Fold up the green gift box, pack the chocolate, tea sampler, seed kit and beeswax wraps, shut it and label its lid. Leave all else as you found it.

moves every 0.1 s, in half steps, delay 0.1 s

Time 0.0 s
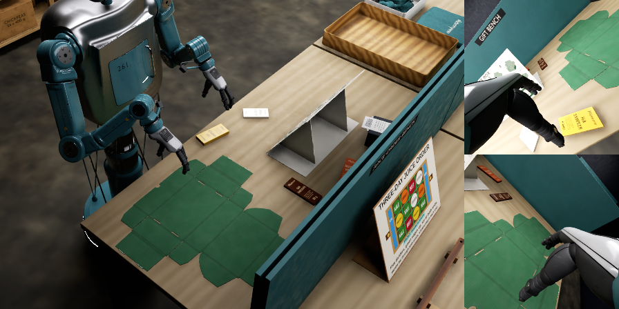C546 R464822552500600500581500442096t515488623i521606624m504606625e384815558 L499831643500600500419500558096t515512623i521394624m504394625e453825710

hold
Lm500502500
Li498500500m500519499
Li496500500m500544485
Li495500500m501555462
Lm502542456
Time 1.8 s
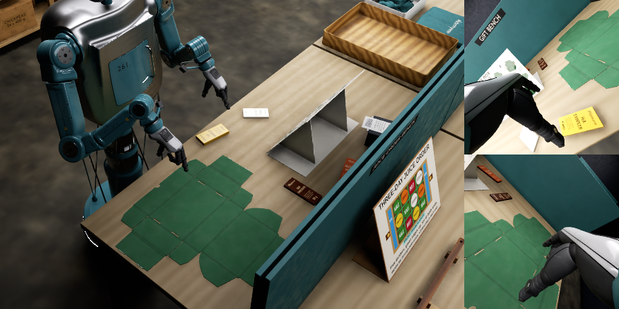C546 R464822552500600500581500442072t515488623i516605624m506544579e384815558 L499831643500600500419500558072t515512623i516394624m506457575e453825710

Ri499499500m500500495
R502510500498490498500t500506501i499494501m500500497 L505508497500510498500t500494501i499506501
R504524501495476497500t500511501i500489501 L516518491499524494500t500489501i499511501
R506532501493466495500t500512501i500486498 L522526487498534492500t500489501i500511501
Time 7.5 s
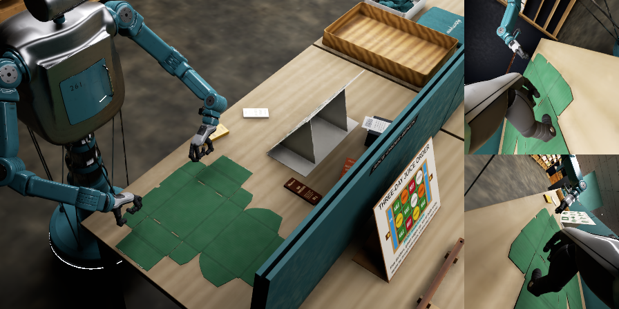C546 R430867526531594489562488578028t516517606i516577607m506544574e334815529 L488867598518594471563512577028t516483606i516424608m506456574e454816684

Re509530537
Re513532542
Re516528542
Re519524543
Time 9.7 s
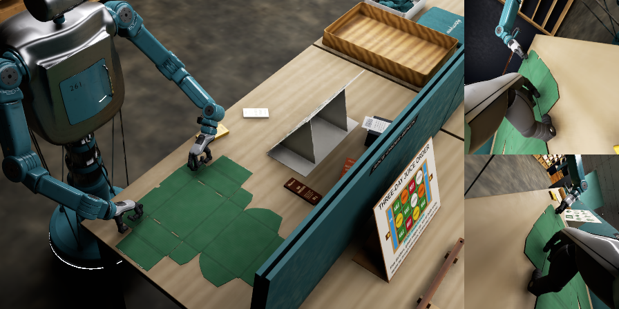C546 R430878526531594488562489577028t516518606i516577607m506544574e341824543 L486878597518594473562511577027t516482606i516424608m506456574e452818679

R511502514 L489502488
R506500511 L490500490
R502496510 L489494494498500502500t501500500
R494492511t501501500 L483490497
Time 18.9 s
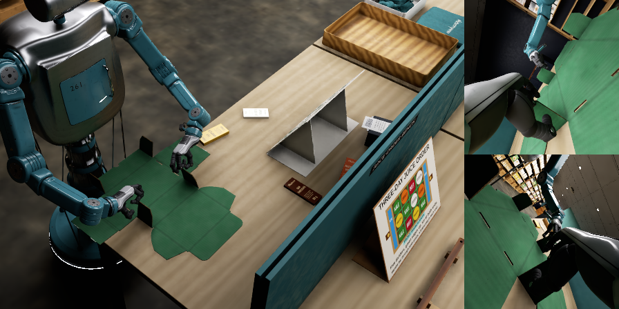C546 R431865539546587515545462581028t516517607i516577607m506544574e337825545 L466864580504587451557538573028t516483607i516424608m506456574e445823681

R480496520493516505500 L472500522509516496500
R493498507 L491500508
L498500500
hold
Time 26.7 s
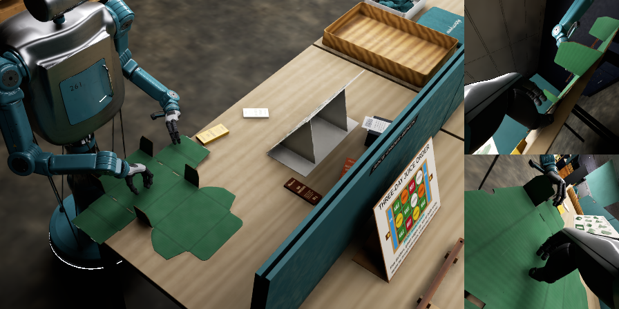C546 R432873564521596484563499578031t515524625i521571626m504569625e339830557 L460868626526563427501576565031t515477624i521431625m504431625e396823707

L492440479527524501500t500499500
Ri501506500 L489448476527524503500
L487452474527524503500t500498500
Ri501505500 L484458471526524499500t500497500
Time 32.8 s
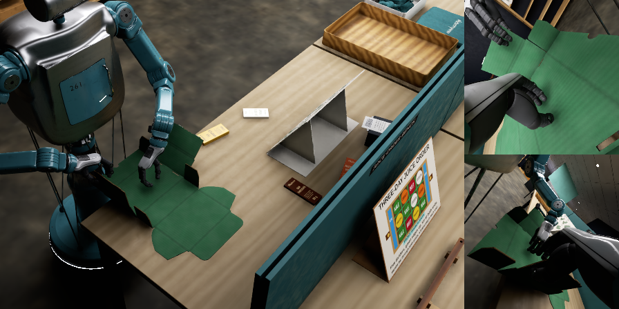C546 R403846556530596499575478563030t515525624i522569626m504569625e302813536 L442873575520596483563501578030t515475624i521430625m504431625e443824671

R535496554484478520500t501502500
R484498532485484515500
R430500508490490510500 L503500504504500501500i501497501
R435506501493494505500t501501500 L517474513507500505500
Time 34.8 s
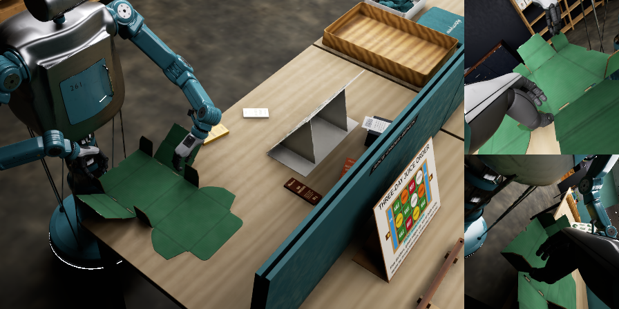C546 R394855565525594479563500577026t515526624i522566626m504567625e299812537 L471860584490599509563500577026t515474624i521433625m504433625e462809658

R507536493489498486500t500504500i500493499m500495500 L528508476505498507500t500496500i500504500m500505500
R504522497t500503500i500494500m500495500 L516504487t500497500i500504500m500505500
R500508500497500496500t500503500m500495500 L505502495t500497500i500504500m500505500
Rt500503500i500496500m500495500 Lt500497500i500504500m500506500
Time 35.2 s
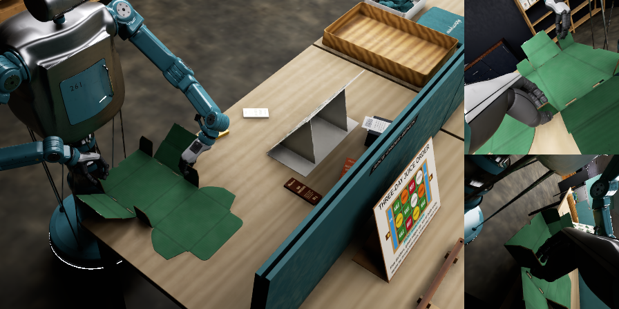C546 R395860563532591474563500578015t516530624i522559626m504561625e297813539 L474861580486598511563500578016t515470624i521438625m504439626e462806651

Rt500504500i500494500m500495500 L500500500t500497500i500505500m500506500
Rt500504500m500495500 Lt500497500i500505500m500506499
Rt499504500i500494500m500495500 Lt500496500i500505500m500506499
Rt499504500m500495500 Li500505500m500505500
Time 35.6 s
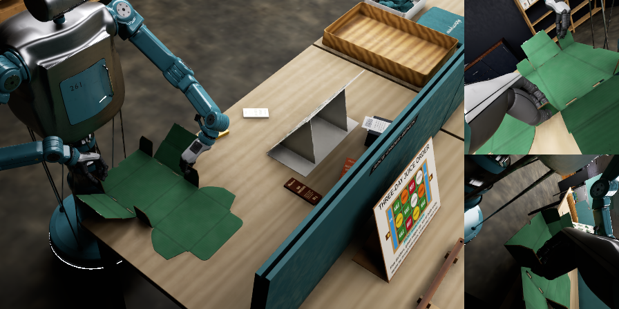C546 R395860563532591474563500578005t516534624i522553626m504555625e297813539 L474861580487598511563500578006t516466624i521443625m504447625e462806651

Rt500504500m500496500 Lt500496500i500505500
Rt500501500i499498499m500499500 Lt500501500i500505500m500499500
Rt501514495i498488495m500496497 Lt501486495i499508496m500504497
Rt503528487i497479490m500492495 Lt503472487i498516491m501509494
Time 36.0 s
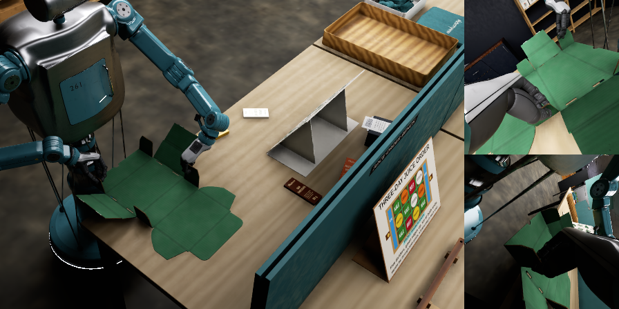C546 R395860563532591474563500578000t515536624i521551625m504551625e297813539 L474861580487598511563500578001t516464624i521449625m504448625e462806651

R502500498t505537479i497473485m501488493 L502500498t505463479i498522486m501514492
R516498487t505536480 L516500487t505465481i497521488
R529498474t505536480i496473485m500488494 L529500474i494519489
R536502466e533512489 L538500468i497521488
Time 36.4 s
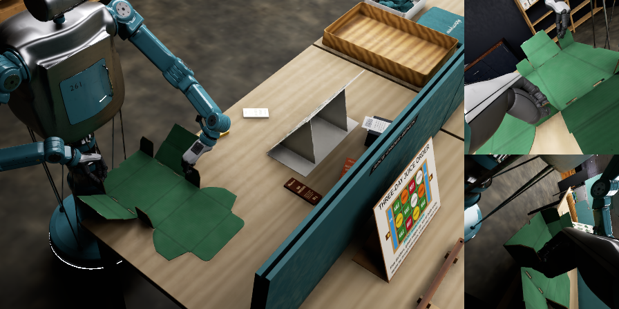C546 R398860561532591474563499578000t516538623i521550625m508550624e300813538 L477861578486598511563500578000t516461623i521450624m505449624e462803646

R533502469e531510492 L535500471
R519500482 L519502484499500496500
R507498495 L504504497494500491500
R500498500500500502500 L492506510489500484500
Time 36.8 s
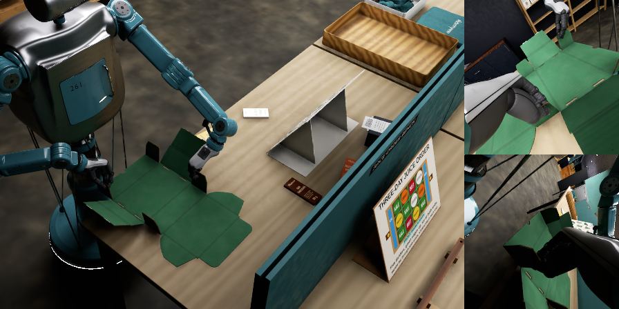C546 R403860556532591475563499578000t516538624i522549625m507550624e304815537 L482861573489599509563500578000t516461623i521450624m505449624e463798639

R500500500 L485506515483500477500
R502502498501500504500 L477506517478500474500
L475508519478500472500
R502500500502500502500 L473510520478500472500
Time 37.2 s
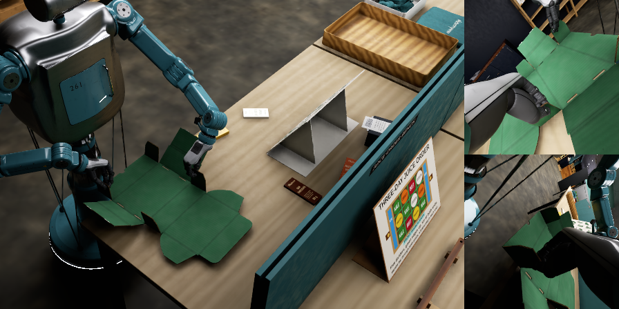C546 R403860556530592475563500578000t516538624i522549625m507550625e305815536 L479861575508599494563500578000t515461623i521450624m505449625e461809658

R502500498503500504500 L473512520478500472500
R509500492509500513500 L475514519481500477500
R518500488516500521500 L481516516484500483500
R524502485522500526500t506537480i496475486m498488493 L484516511489502486500
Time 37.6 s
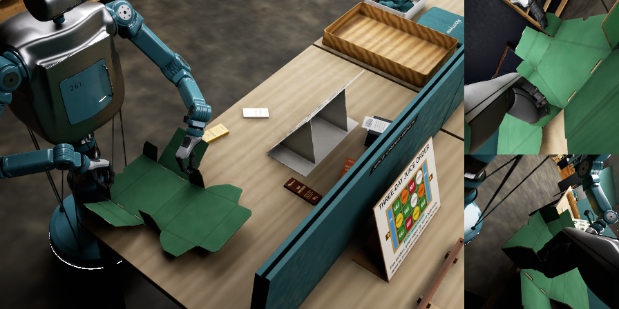C546 R404860555523596482563500578000t515538624i522549625m507550625e311815534 L476861578526594479562500578000t515461623i521450624m505449625e457814671

R525506483522500528500 L484518511491502485500
R525508481522500530500 L484520511489500486500
R525510481522502530500m502490494 L486520511489500488500
R527512480524502528500 L488522511491500485500
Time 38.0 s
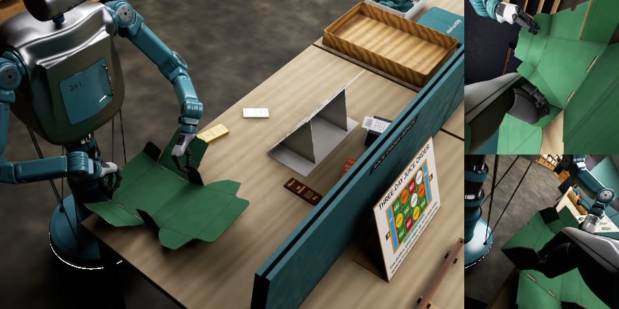C546 R408859553502600498563500578000t514538624i521549625m502550625e325815530 L474861579535589471562501578000t515461623i521450624m505450624e454817678

R527514480524500528500 L488524511493500485500
R525516483522500528500 L486524511493500485500
R523518483522500528500 L487526509491500485500
R523520483522500528500 L487526509491500485500
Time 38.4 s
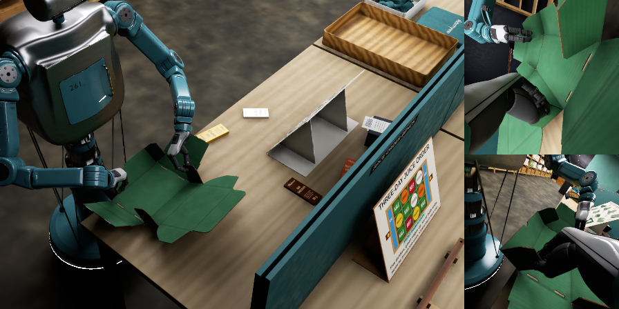C546 R413860550482597515563499578000t515538624i521549625m502551625e339815529 L472862580546582464562499578000t514461623i521450624m505450624e450819683

R523522483522500528500 L488528511493498485500
R525528483514500520500 L486534513496498489500
R527538480 L483542516500496490500
R526548478t506536480m503488493 L483552518500496492500
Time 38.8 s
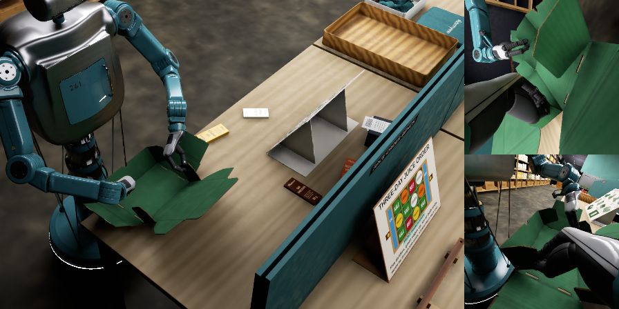C546 R418864547469591526563499578000t515538624i522549625m502552625e353812530 L468864582554574461560497580000t514461623i521450624m505450624e444822688

R520556480 L487558515501496494500
R514546487 L494564511501498494500
L495560507501498496500
R498514498 L498544509
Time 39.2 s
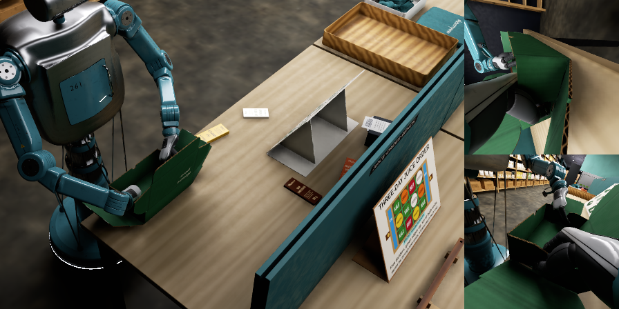C546 R421870544468591526563499578000t515538623i522549625m501551625e359811532 L466872584559570460559496580000t514461623i520450624m505450623e438824690

L504530507502498502500
R498512500498500500500 L504528507502500502500
hold
Rt505536480m504487491
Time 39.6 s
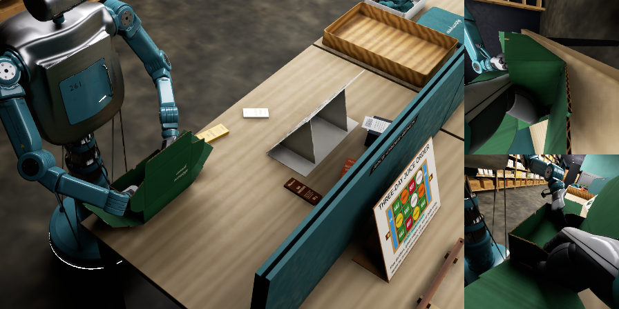C546 R421870544468591526563500578000t515538623i522549625m501551625e359811532 L465872584559571461559496581000t514462623i520450624m505450623e438824690

hold
Rt504531484i497478488m504487492
R498510500t501514495i498490496m501495498
R498508500t500499500i500501500m500501500
R500506500m500502500
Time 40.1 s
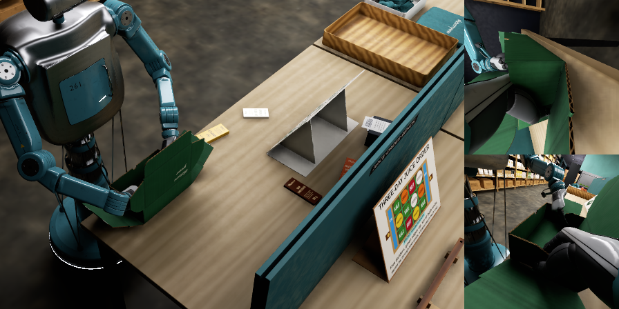C546 R421870544468591526563500578000t515537624i521550625m502552625e359811532 L465873584559571461559496581000t514462623i520450624m505450623e438824690

R500502500t500499500i501502500m500502500
R497484496492500491500t500500499i501507501m499503500
R493460495484498479500t500498499i501507500m499505500
R489438494478498472500t501492500i501518499m500511500
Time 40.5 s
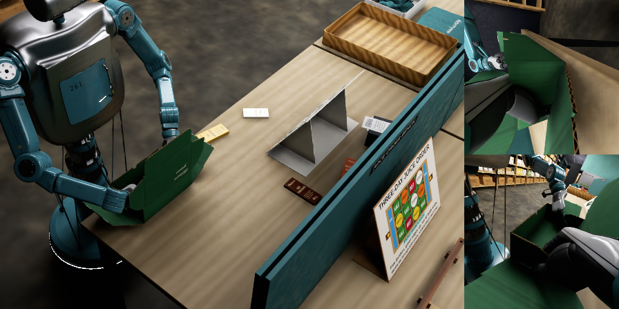C546 R420866543475595520562500578005t515534624i522552626m501555625e352812530 L466873584558571461559496581000t514462623i520450624m505450623e438824690

R486428493478500472500t501486500i500520498m501515500
R481428477486504470500t500483501i499521500m501516500 L503524505
R471432457498508470500t500483500i499517500m502517500
R462444440508512470500t500490500m502512500
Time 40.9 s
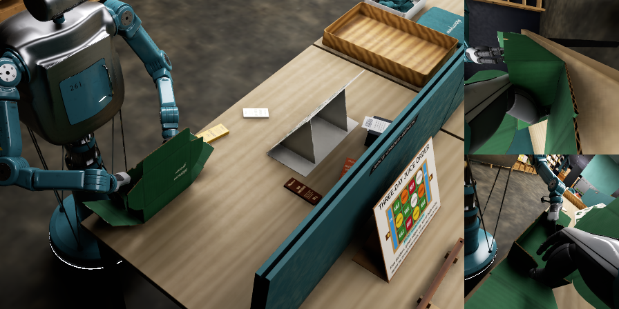C546 R416851538498600509564494576043t515517624i521575625m502573625e335811524 L465873584558571461559496581000t514462623i520450624m505450623e438824690

R459460429515514471500t500496500i500505500m502507500
R459474427517516472500
R457484429519516472500
R457500435517516472500
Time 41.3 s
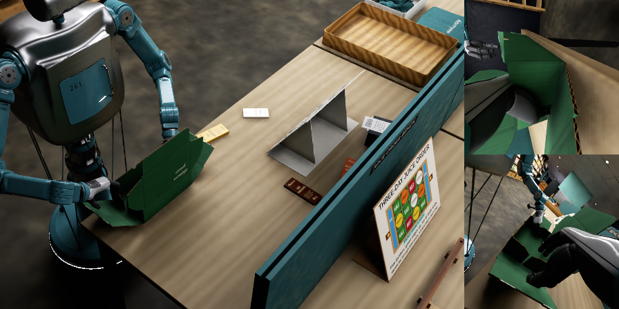C546 R407843523521596520569471567053t515513624i521580625m504580625e319808524 L465873584558571461559496581000t514462623i520450624m505450623e438824690

R456514443513518473500
R457526449513520473500
R458532453513520473500
R458534453511520473500
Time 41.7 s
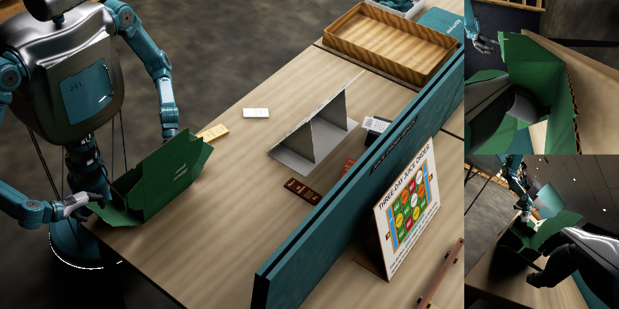C546 R398847512544586525569450553053t515513624i521580625m504580625e309811530 L465873584558571461559496581000t514462623i520450624m505450623e438824690

R458532455511518473500
R474524471507512482500
hold
R502502500500500500500
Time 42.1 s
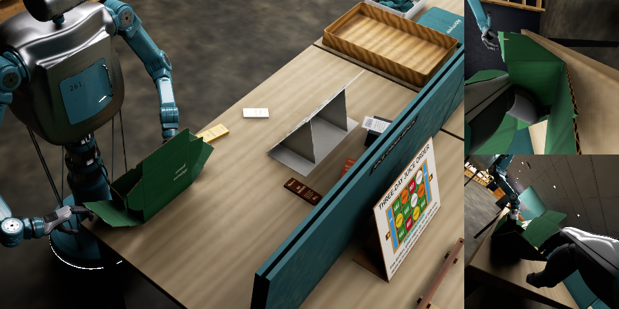C546 R392852506557578524566438543053t515513624i521580625m504580625e308814534 L465873584558571461559496581000t514462623i520450624m505450623e438824690

hold
hold
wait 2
R504502497
R505502497
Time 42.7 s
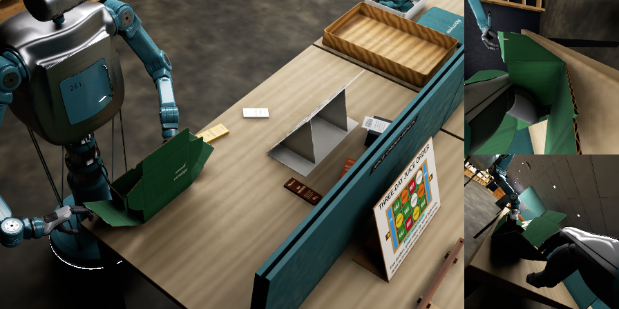C546 R392851506557578524566439544053t515513624i521580625m504580625e308814534 L465873584558571461559496581000t514462623i520450624m505450623e438824690

hold
hold
R511538512505506503500
R520570527507510503500
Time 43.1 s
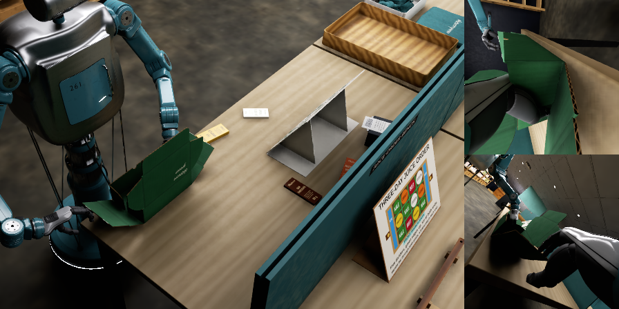C546 R393854507557579524567439542053t515513624i521580625m504580625e309815535 L465873584558571461559496581000t514462623i520450624m505450623e438824689

R529556535504502497500
R534522536498492492500
R537492533498482488500
R539476531499476484500
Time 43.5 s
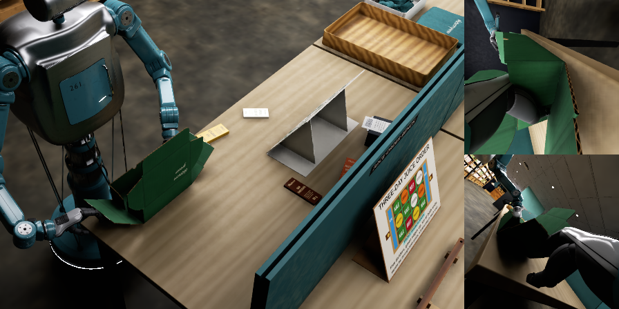C546 R400861514560575528562435544053t515513624i521580625m504580625e315820538 L465873584558571461559496581000t514462623i520450624m505450623e438824689

R541468533501474484500
R544468538504472487500
R547472542503472493500
R547478542502474498500
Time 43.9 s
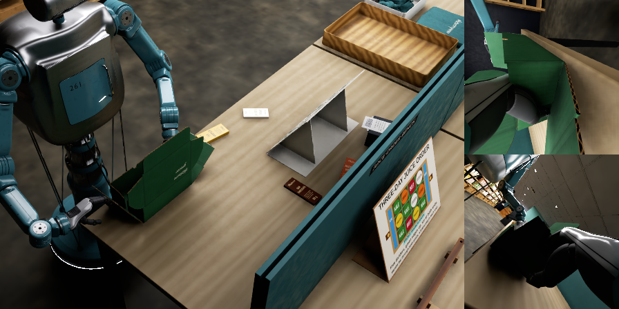C546 R409854523560569541545429554053t515513624i521580625m504580625e325820536 L466873584558571461559496581000t514462623i520450624m505450623e438824690

R548488546498478498500
R550498547493484497500
R549506551492492500500e520506510
R545510550491498506500
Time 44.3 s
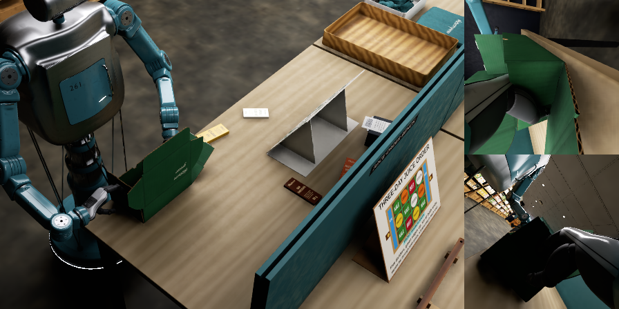C546 R419852534555570545537431562052t515513624i521579625m504580625e333821536 L465873584558571461559496581000t514462623i520450624m505450623e438824690

R535514544484504513500
R528514537481506518500
R516510521486504513500i500504501
Ri500504501
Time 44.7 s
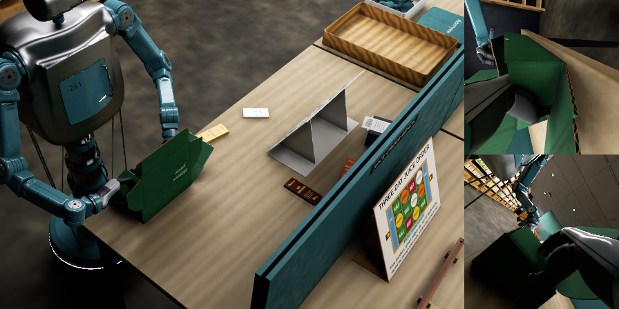C546 R424854541549579536545442568052t515513624i521579625m504580625e332821538 L465873584558571461559496581000t514462623i520450624m505450623e438824689

hold
hold
hold
R505506507488504511500
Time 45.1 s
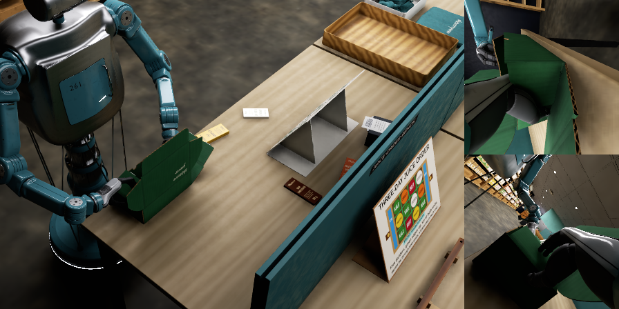C546 R424855541549580536545442568053t515513624i521582626m504580625e332821538 L465873584558571461559495581000t514462623i520450624m505450623e438824689

R509508515478506521500
R511510516472506524500i500499500
R511512512472506524500
R510512510472508524500
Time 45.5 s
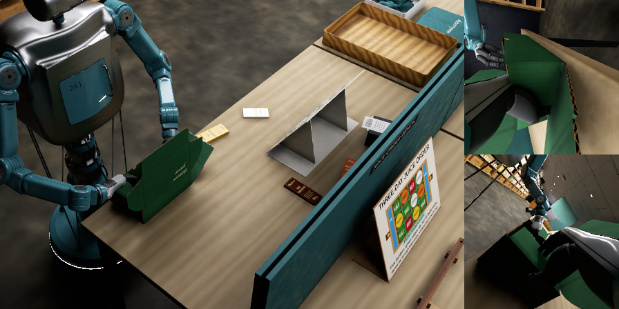C546 R425857543536592518556464575053t515513624i521581626m504580625e330820535 L465873584558571461559495581000t514462623i520450624m505450623e438824689

R512512508472508524500
R511514506472506524500
R511516504472506524500i501499499
R509516504472506524500
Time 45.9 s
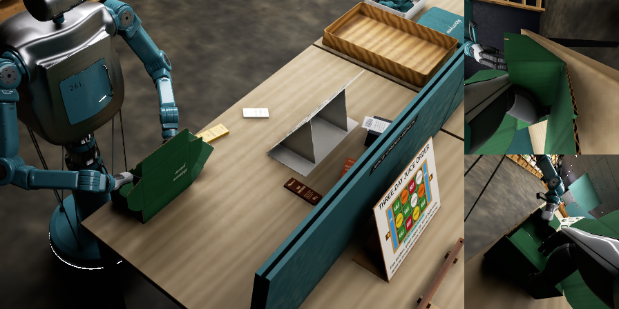C546 R426860544520598496564490576053t515513624i521581625m504580625e334818533 L465873584559571461559495581000t514462623i520450624m505450623e438824689

R509518502472506524500
R509522502473506526500i500499500
R508524500474506524500
R506516501482504514500i499499501
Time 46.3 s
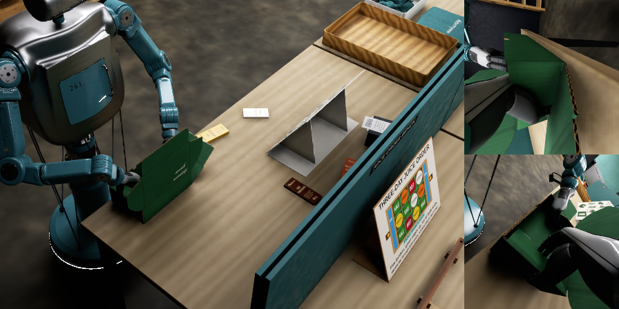C546 R427864544502597476567517573053t515513624i522580625m504580625e342818534 L465873584558571461559495581000t514462623i520450624m505450623e438824689

R502506500
hold
R502502498
R504504497t500503500m500497500
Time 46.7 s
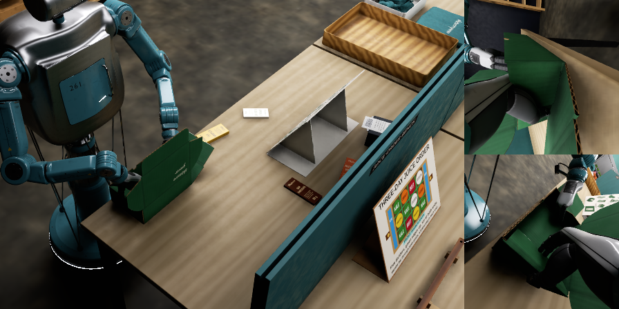C546 R427864544500596473567520572053t515513624i521580626m504580625e343818534 L465873584558571461559495581000t514462623i520450624m505450623e438824689

R507512495498500490500t500505500i501500500m500495500
R513518491496498480500m500500501
R512520487499498484500t501507500i500495500m500499500
R514516487502498491500i499495499
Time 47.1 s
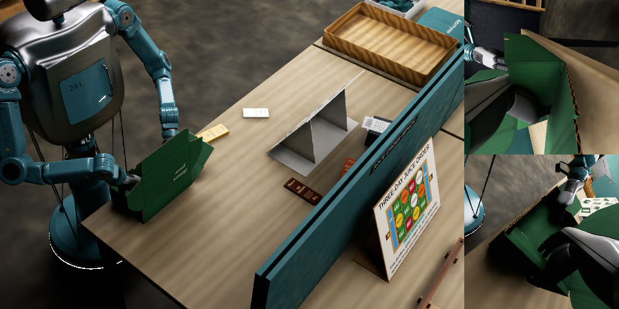C546 R429867542509596472568515572049t515515624i522580626m504579626e340819535 L465873584559571461559495581000t514462623i520450624m505450623e438824689

R510514490505498495500t500508499i499493499m500497499
R505510493505498495500t500510498i500494499m500496499
R499510496t500511498i500494499
R499512496t500511499i500493500m500497500
